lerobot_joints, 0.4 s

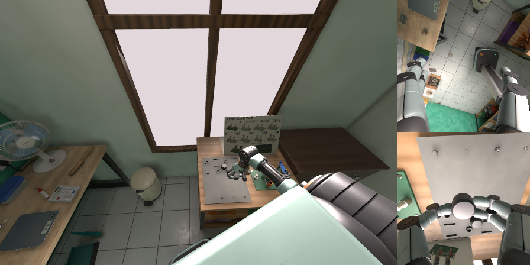R joints -13 35 98 38 -82 -63, 358 -397 94, 2 7 -100, 39 92 7, 29, tips 0 -25 129, 12 21 130, -12 21 131. L joints 25 82 114 -87 115 -63, 389 452 521, 1 -1 -100, 0 -100 1, 126, tips 0 75 145, 12 -74 147, -12 -74 147. Torso joints 899. Base. Head -26 46. Camera 125 -35 862, 63 -30 -72, -43 -90 0
{"right_j1.pos": -13.0, "right_j2.pos": 35.3, "right_j3.pos": 98.4, "right_j4.pos": 38.4, "right_j5.pos": -82.4, "right_j6.pos": -62.8, "right_grip.pos": 23, "right_thumb_x.pos": 0.0, "right_thumb_y.pos": -24.9, "right_thumb_z.pos": 129.4, "right_index_x.pos": 11.5, "right_index_y.pos": 21.5, "right_index_z.pos": 130.3, "right_middle_x.pos": -11.5, "right_middle_y.pos": 21.1, "right_middle_z.pos": 130.5, "left_j1.pos": 24.5, "left_j2.pos": 81.7, "left_j3.pos": 114.1, "left_j4.pos": -86.8, "left_j5.pos": 114.7, "left_j6.pos": -63.3, "left_grip.pos": 100, "left_thumb_x.pos": 0.0, "left_thumb_y.pos": 75.1, "left_thumb_z.pos": 145.4, "left_index_x.pos": 11.5, "left_index_y.pos": -74.1, "left_index_z.pos": 146.5, "left_middle_x.pos": -11.5, "left_middle_y.pos": -74.1, "left_middle_z.pos": 146.5, "t1.pos": 898.8, "forward.pos": 0.0, "left.pos": 0.0, "turn_left.pos": 0.0, "pan.pos": -25.7, "tilt.pos": 45.9}

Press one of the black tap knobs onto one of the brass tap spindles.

{"right_j1.pos": -23.8, "right_j2.pos": 59.3, "right_j3.pos": 94.9, "right_j4.pos": 62.1, "right_j5.pos": -67.2, "right_j6.pos": -63.9, "right_grip.pos": 11, "right_thumb_x.pos": 0.0, "right_thumb_y.pos": -17.2, "right_thumb_z.pos": 126.6, "right_index_x.pos": 11.5, "right_index_y.pos": 15.1, "right_index_z.pos": 128.0, "right_middle_x.pos": -11.5, "right_middle_y.pos": 14.3, "right_middle_z.pos": 128.0, "left_j1.pos": 24.5, "left_j2.pos": 81.6, "left_j3.pos": 114.1, "left_j4.pos": -86.9, "left_j5.pos": 114.7, "left_j6.pos": -63.4, "left_grip.pos": 100, "left_thumb_x.pos": 0.0, "left_thumb_y.pos": 75.2, "left_thumb_z.pos": 145.4, "left_index_x.pos": 11.5, "left_index_y.pos": -74.1, "left_index_z.pos": 146.5, "left_middle_x.pos": -11.5, "left_middle_y.pos": -74.1, "left_middle_z.pos": 146.5, "t1.pos": 898.8, "forward.pos": 0.0, "left.pos": 0.2, "turn_left.pos": 0.0, "pan.pos": -25.7, "tilt.pos": 45.9}
